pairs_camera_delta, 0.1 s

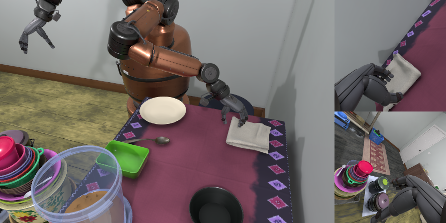R -504 -248 924, 2 80 60, -90 28 -34, 81, tips 13 -10 103, 18 89 104, 3 90 105, -11 90 102. L 244 42 877, 7 81 59, -93 -16 32, 40, tips 13 -13 104, 18 -66 105, 3 -66 105, -11 -66 102. Camera 617, -2 -80 -60

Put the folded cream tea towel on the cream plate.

R: position x=+0 y=+0 z=+0 | L: position x=+0 y=+3 z=+4 rotation rx=+0.1 ry=+0.1 rz=+0.1 grip=+1 thumb thumb_x=+0 thumb_y=+0 thumb_z=+0 index index_x=+0 index_y=-1 index_z=+0 middle middle_x=+0 middle_y=+0 middle_z=+0 ring ring_x=+0 ring_y=+0 ring_z=-1
